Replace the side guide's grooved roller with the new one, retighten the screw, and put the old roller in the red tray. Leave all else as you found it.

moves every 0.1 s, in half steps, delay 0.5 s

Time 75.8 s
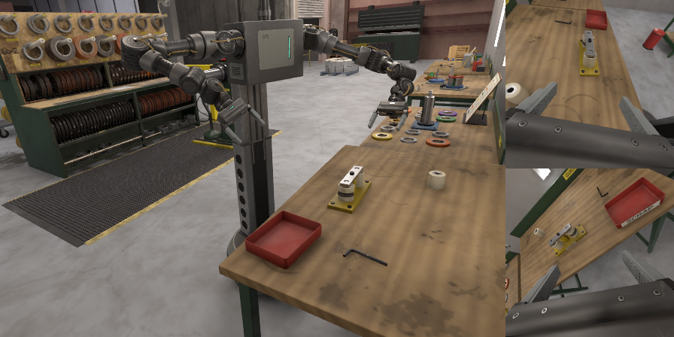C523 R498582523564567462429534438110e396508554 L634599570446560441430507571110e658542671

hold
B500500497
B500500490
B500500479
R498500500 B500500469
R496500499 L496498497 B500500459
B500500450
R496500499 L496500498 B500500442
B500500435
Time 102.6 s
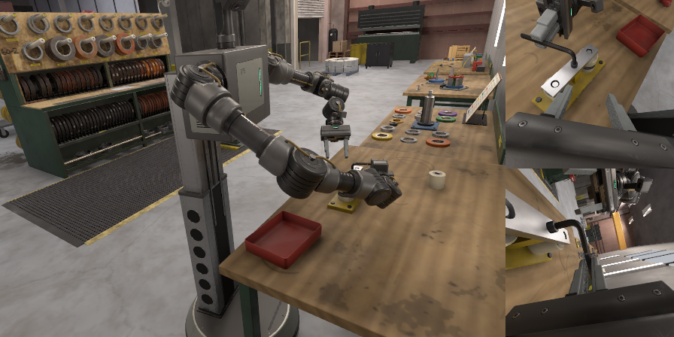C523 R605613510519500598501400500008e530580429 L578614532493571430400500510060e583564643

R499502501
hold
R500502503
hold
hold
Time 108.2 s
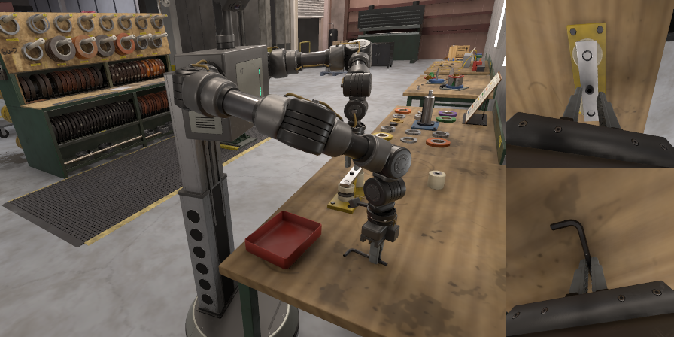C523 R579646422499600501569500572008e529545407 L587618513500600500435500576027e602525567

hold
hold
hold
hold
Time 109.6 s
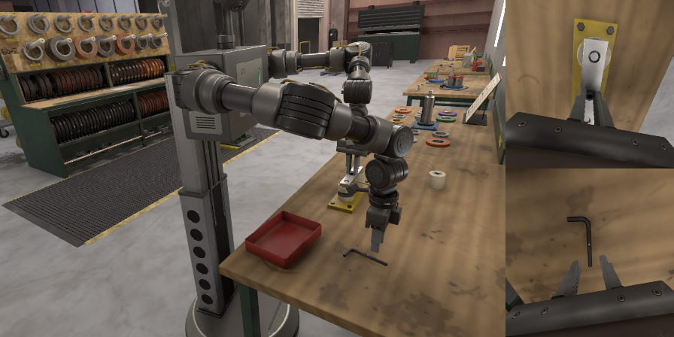C523 R579634422499600501547500588035e528536405 L587623513500600501417500556015e602528565

R501498499501386499500e501494501 L501500499501388499500
R500500500500386500500 L501500499501388499500e500500497
R500500500500386500500e500504500 L501500499501388499500e503494497
R500500500501384499500e499504499 L501500499500388497500
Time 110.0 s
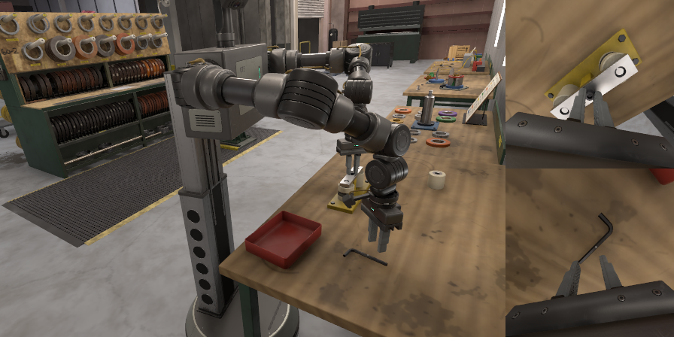C523 R578634422499600501469499595035e530531406 L587623513500600500402500481015e602529566

R499502499501386499500 L501500499500388497500e500494497
R500500500501384499500e500500503 L501500499500388500500
R501500501501386499500e499500499 L501500499500388500500e503502500
R499502499501386499500e497506494 L501500499500388500500e497494497
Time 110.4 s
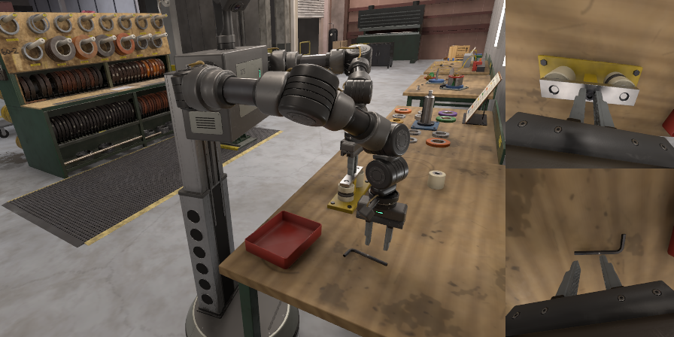C523 R578634422499600501410498544035e531529407 L587623513499600500444500417015e602529566

R500500500501386499500e499500499 L501500499500388500500
R501498499501392499500e499500499 L501500499500386500500
R501500499500430500500 L501500499500388500500e500498500
R500502500500470500500 L501500499500388500500e498490496
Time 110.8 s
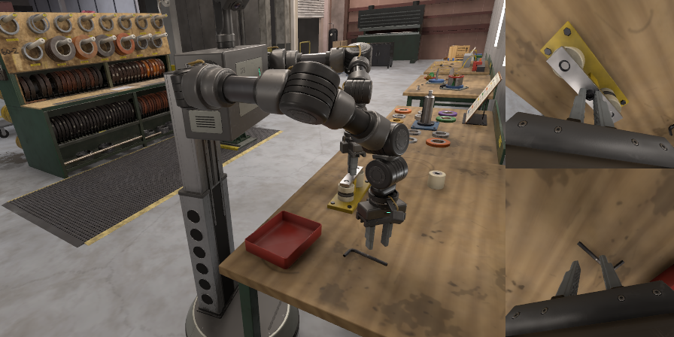C523 R579634422499600501406500467035e531528408 L587623513500600500518500402015e602528566

R500498500500494500500 L501500499500386500500
Re499498501 L500500500500388500500e501502501
L500500500500386500500e500496500
L500500500500394500500
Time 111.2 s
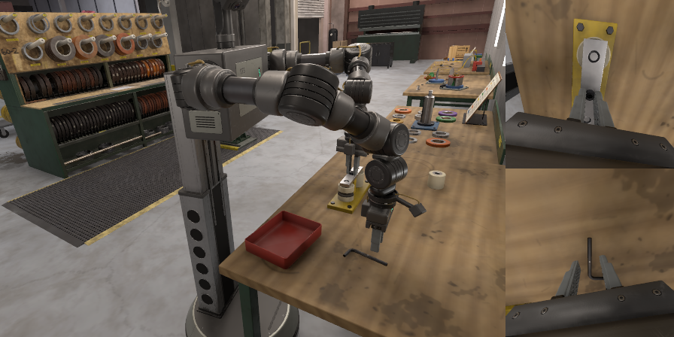C523 R578634422499600501456501410035e530529407 L587623513500600500582500443015e602529566

R500500500 L500500500500424500500
L500500500500456500512
L500500500500480500500
L500500500500492500500
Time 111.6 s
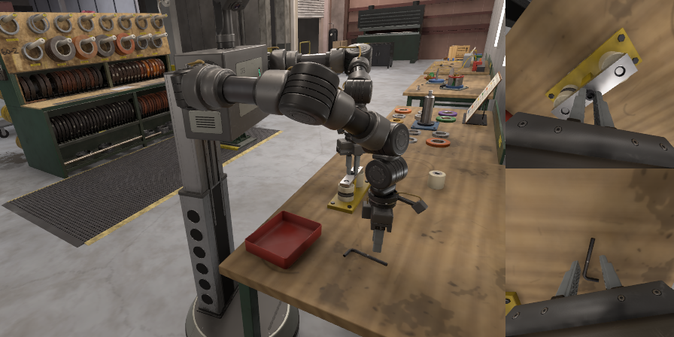C523 R578634422499600501469501405035e531528407 L587623513500600500600500508015e602529566

L500500500
hold
hold
hold
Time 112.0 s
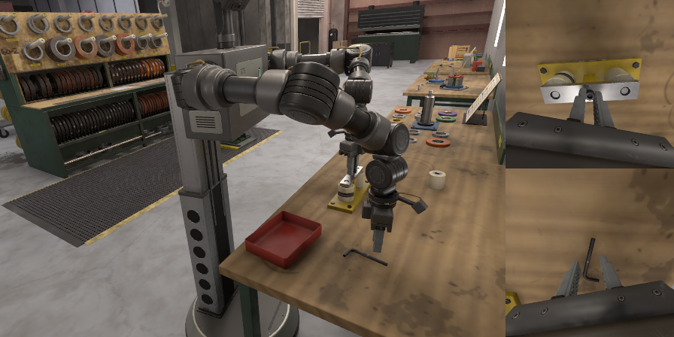C523 R579634422499600501469500405035e531528407 L587623513500600500574500567015e602530566

hold
R500500500500456500500e498508496 L500500500500546500500
R500500500501412499500 L500500500500592500500
R500500500501388499500e499502499 L500500500500618500500e497472492
R499498507503392497504e497498497 L499500501500620500500
R496486537510420493500 L499498501500622500500
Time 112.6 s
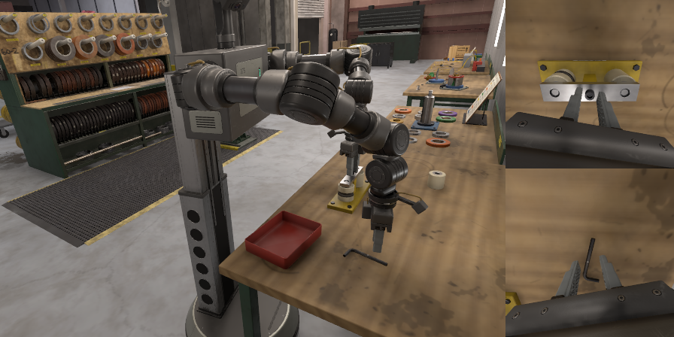C523 R579634422499600501469500405035e531528407 L587623513500600500572500569027e602530566

R494474571519454485509 L500498500500620500500
R491466592525474479500 L500500500500620500500
R487466597525480479504 L499500501500620500500e494474489
R487464594525482479500 L497498500500620500500
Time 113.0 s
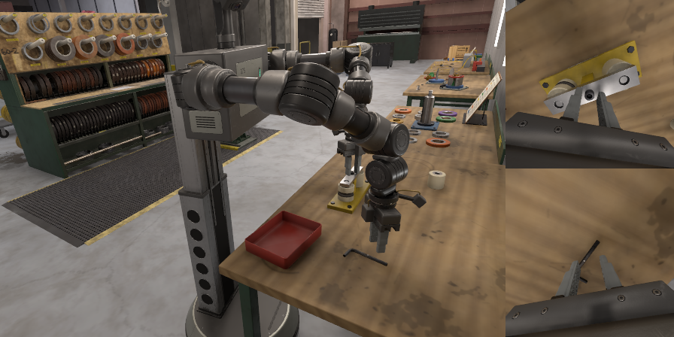C523 R579634422499600501506501400035e530528407 L587623513500600500593500536027e602527565

R488464595526480478505 L500500500500622500500
R490464594525480476500 L501500499500620500500
R491466595525480476503 L500500500500618500500e492476488
R490466597523482475500 L500498500500620500500
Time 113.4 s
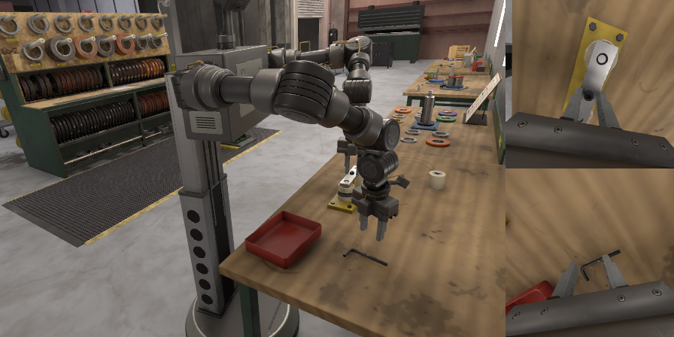C523 R578630434507599512555506417044e526527403 L587623513500600500584500446027e601523564

R488464595522482474500 L499500501499620501500e489472485
R487462594522482474500 L500500500499620501500e497486497
R490462594522482474500 L500500500500620500500e500496500
R491464592520484472500 L500502500500620500500
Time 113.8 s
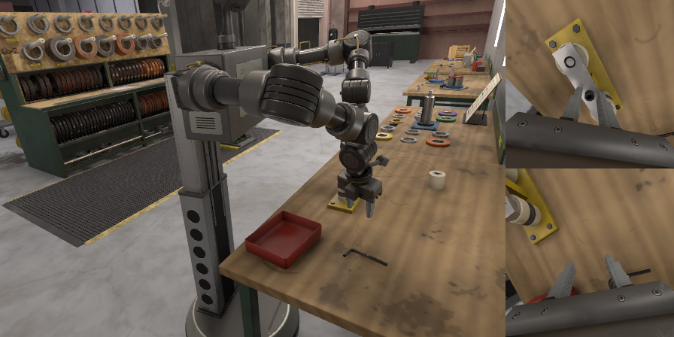C523 R575623453519594530567510426053e520527398 L587623513500600501516501401027e599518561

R489464588520486472500 L501500501500622500500e500500500
R492476556512490481500 L500500500500620500500
R495490523505496491500 L500500500500620500500e500502500
L500500500500620500500e500502500
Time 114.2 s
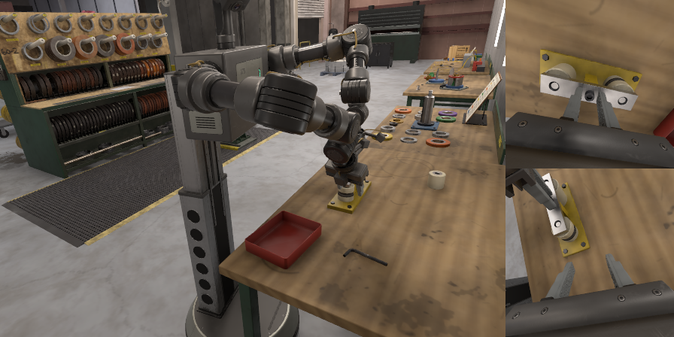C523 R573615472530584546577507437056e518530395 L587623513500600500438500422027e598513559

L500500500500620500500
L500500500500620500500e503502506
L500500500500620500500
R500500500 L499500501500620500500e503506506
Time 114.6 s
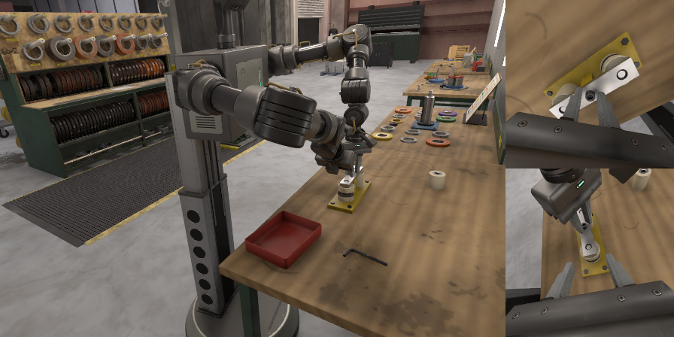C523 R571609488538571559584500445056e517536395 L587623513500600500400500494027e598513558

L500500500500616500500
L500500500501582501500
L500498500501544501473
L500500500500518500500
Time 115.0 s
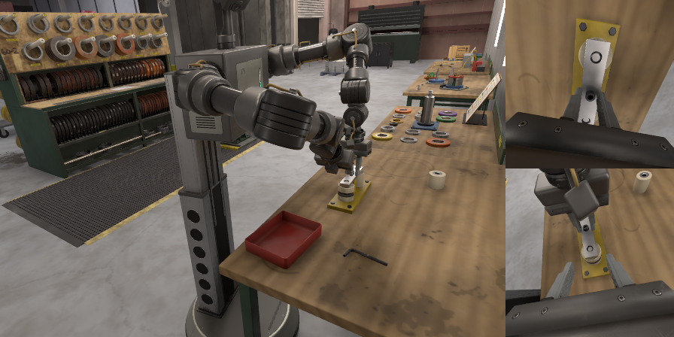C523 R571609488539571559584500445056e517537395 L587623513501600500428500570027e598513558

L500500500500510500500
hold
hold
hold
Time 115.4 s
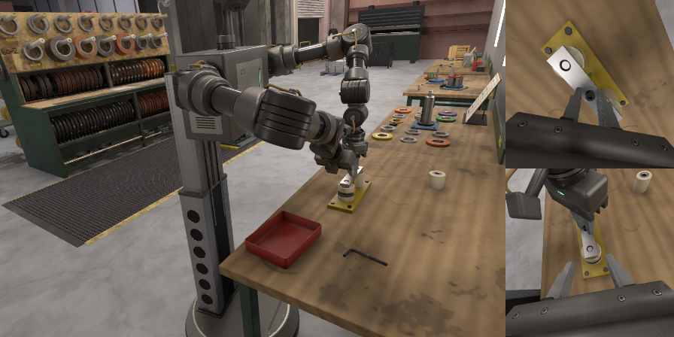C523 R571609488539571559584500445056e517537395 L587623513500600500494500600027e597513558

hold
hold
L500500500500452500500
L499500499500406500500
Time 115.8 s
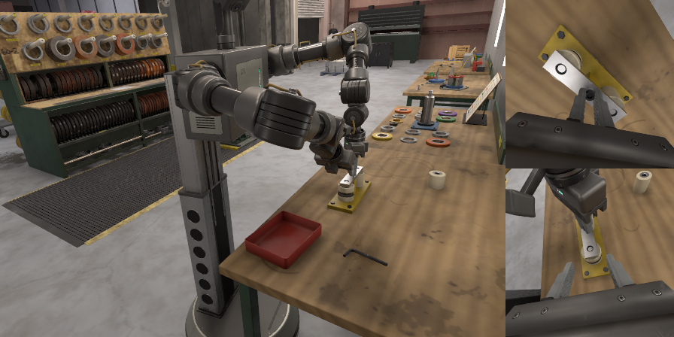C523 R571609488539571559584500445056e517537395 L587623513500600500504500600015e597513558

L499500499500382500500
L499500499499382499500
L499500499499380499500
L500500497500378500500
L500500497500380500500
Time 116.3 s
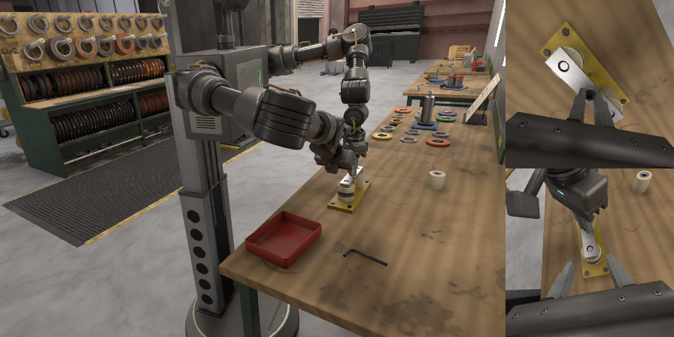C523 R571609488539571559584500445056e517537395 L587623513500600500494500600015e597513558

L500500497499380499500e506518511
L500500497499380499500
L500500497499380499500
L501500499499380499500
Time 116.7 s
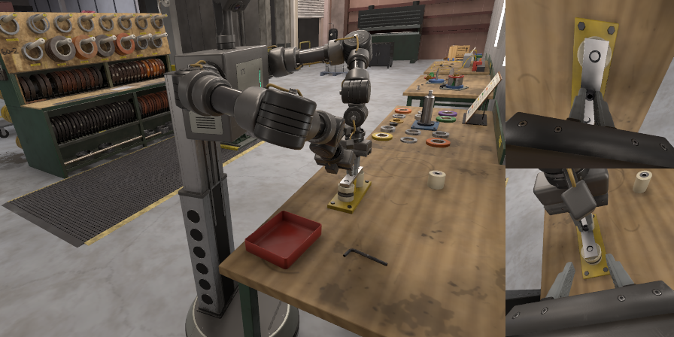C523 R571609488539571559584500445056e517537395 L587623513500600501416500554015e599518561

L501500499499380499500
L501500499499380499500e502520507
L501500499500380500500
Re500500500 L501500499500380500500e500504500
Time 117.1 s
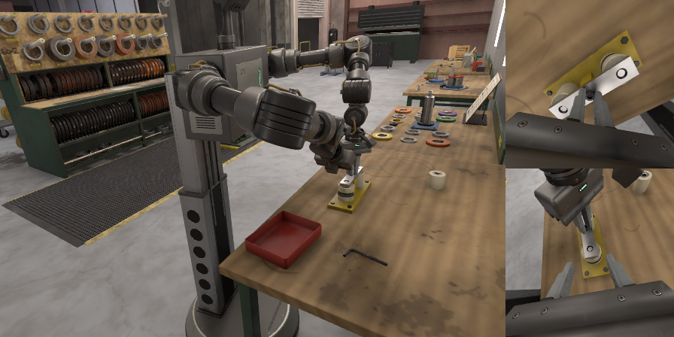C523 R571609488539571559584500445056e517537395 L587623513500600501403500474015e601523563

L501500499500380500500e500496500
L503500500501380499500
L503500500501380499500e501502501
L503500500500382500500e499496499
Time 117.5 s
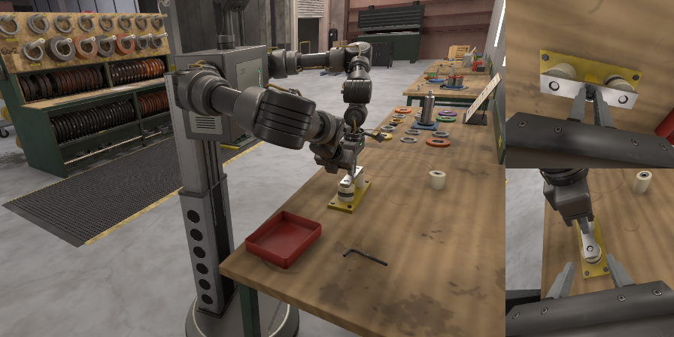C523 R571608488539571559584500445056e517537395 L587623513500600500454500411015e602528566

L503500500500380500500
L503500500501378499500e501498499
L503500500501378499500e501496499
L501500501501380499500e501498499
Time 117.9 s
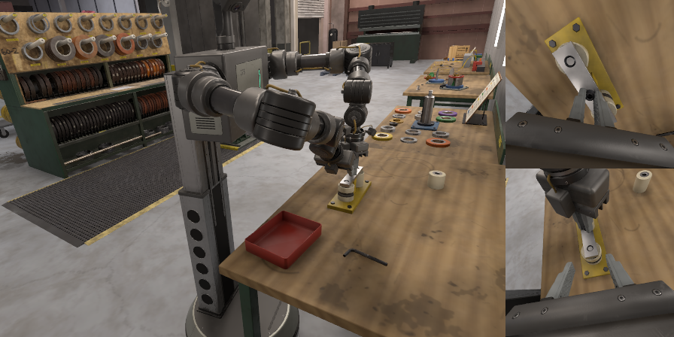C523 R571609488539571559584500445056e517537395 L587623513500600500535500406015e602529566

Re500500500 L501500501500380500500e499492499
L501500501500380500500
Re500504500 L501500501500386500500e501504501
L500500500500420500500
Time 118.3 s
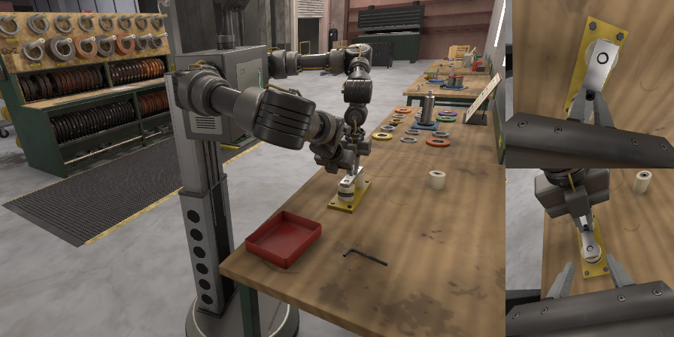C523 R571609488539571559584500445056e517537395 L587623513500600500588500453015e602529566

L500500500500456500512
L500500500500480500500
L500500500500490500500
hold
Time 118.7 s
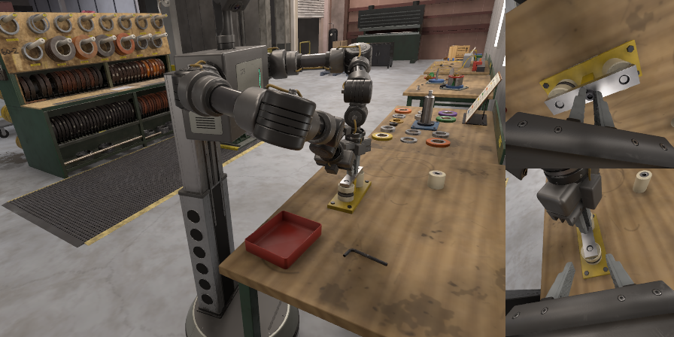C523 R571609488539571559584500445056e517537395 L587623513500600500590500544015e602528566

hold
hold
hold
L499500501500548500500
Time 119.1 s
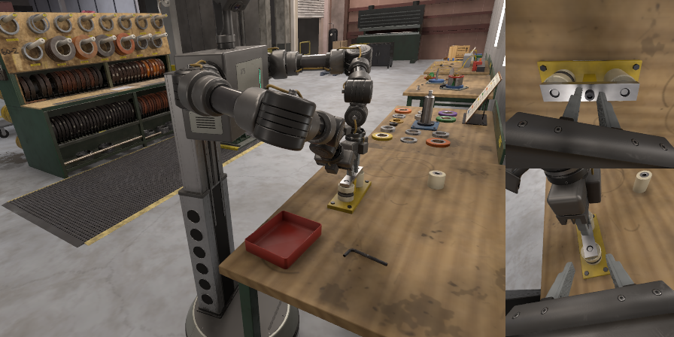C523 R571609488539571559584500445056e517537395 L587623513500600500572500569027e602530566

L500500500500594500500
L500500500500618500500e497478492
L500500500500618500500
L500498500500620500500
L500498500500620500500e495474490
L500500500500620500500
